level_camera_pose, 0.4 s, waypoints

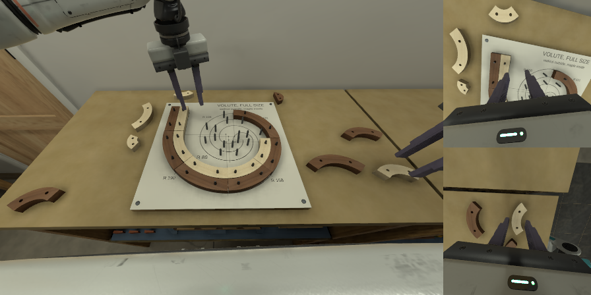R 467 313 188, 0 100 0, -9 0 -100, 44. L -92 284 390, 5 100 1, 94 -5 34, 44. Base. Head -2 53. Camera 366, 0 80 60, 100 0 0
R617578297500600500491500400044 L477571347505600501594495534044 B500500500 E500500

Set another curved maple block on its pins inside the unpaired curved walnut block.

L438573352501600500600499502044
